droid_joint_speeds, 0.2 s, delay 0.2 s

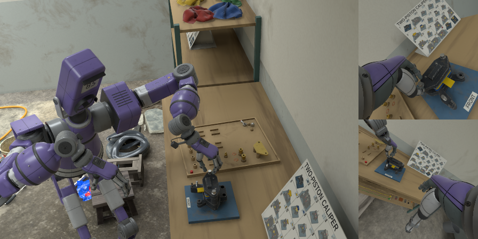R joints 130 42 -65 111 -88 81 -156, 481 -54 1089, 0 1 -100, 67 74 0, 96, tips 15 -12 123, 21 106 124, 4 106 125, -13 107 122. L joints -1 109 31 128 59 -76 92, 481 356 947, 5 4 -100, -80 -59 -6, 21, tips 15 -29 124, 24 -65 125, 7 -65 125, -10 -40 66. Torso joints 344. Base. Camera 1479 -371 2014, -71 43 -55, 56 83 -7

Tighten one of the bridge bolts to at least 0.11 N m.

[0.00, 0.00, 0.00, 0.00, 0.00, 0.00, 0.00, 0.00, 0.000, 0.000, 0.000, 0.000, 0.000, 0.000, 0.000, 0.000, 0.000, 0.000, 0.000, 0.000, -0.54, 0.75, 0.26, -0.96, 1.19, -0.67, 1.51, 0.77, 0.000, 0.000, 0.000, 0.000, 0.000, 0.000, 0.000, 0.000, 0.000, 0.000, 0.000, 0.000, 0.000, 0.000, 0.000, 0.00]
